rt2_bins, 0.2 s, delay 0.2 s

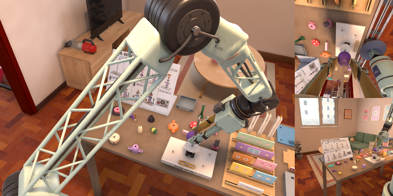R 568 -388 173, 0 52 -85, -100 1 0, 57. Camera -125 -415 956, 70 27 -66, 38 -92 3

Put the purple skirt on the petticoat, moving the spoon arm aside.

0 128 128 116 128 128 128 181
